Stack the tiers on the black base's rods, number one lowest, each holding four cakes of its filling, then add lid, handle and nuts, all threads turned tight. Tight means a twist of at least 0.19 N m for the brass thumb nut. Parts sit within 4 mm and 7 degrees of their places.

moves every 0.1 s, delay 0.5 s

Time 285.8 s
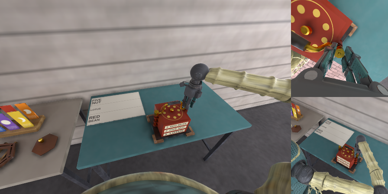C541 R564631372499600500590501545025e664571304 E490541

R499499500500551500500
R499499500501551500500
R499499500501551500500
R500499500500551500500
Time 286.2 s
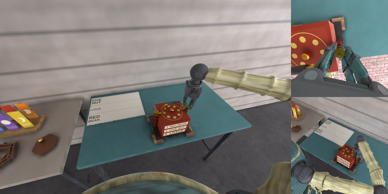C541 R564631372500600500595500470025e664571304 E490541

R500499500501551501500e501502498
R499499500501551500500
R499499500501551500500
R499499500501551500500
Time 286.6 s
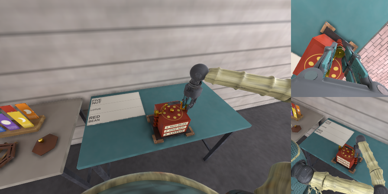C541 R564632372500600500547500412025e664570305 E490541

R499499500501551500500e501501499
R500499500501551500500
R500499500501550500500
R499499500501550500500
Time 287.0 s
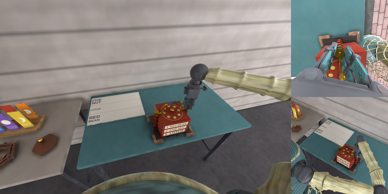C541 R564631372500600500472500404025e664570305 E490541

R499499500501548500510
R499499500501530500506
R499499500500510500500
hold
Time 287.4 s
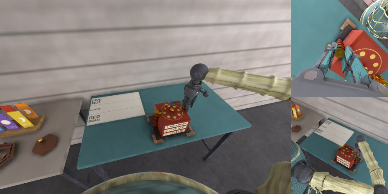C541 R564631372500600500413500451025e664569305 E490541

R500498499500499500500
R500492499500492500500e501502499
R499487500500482500500e502502499
R499491500500468500500
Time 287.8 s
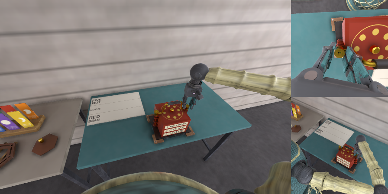C541 R564631373500600500401500512032e664568304 E490541

R499496500500456499500
R500499500500451499500
R500500500500451500500
R499500499500451500500
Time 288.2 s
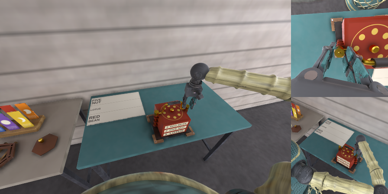C541 R564630372500600500400500509031e664569304 E490541

R499499499500450500500e500503500
R499499500500450500500
R500500500500450500500
R500500500500450499500
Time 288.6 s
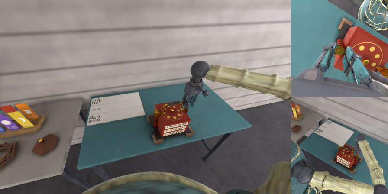C541 R564628372500600500413500451031e664569304 E490541

R499500500500451499500
R499499500499451499500e500502501
R499499499499450500500
R500500499500450500500
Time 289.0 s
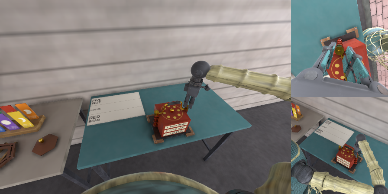C541 R564628372500600500470500405031e664569304 E490541

R500500500500450500500
R499499500500450499500
R499499500500450499500e500502501
R499500500500451500505
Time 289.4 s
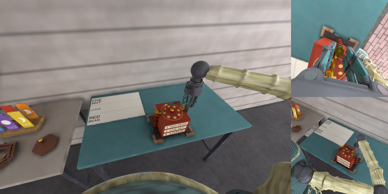C541 R564627373500600500543500410031e664569304 E490541

R500500499500451500500
R500501499500453500500
R499508500500464499500
R499513500500477499500
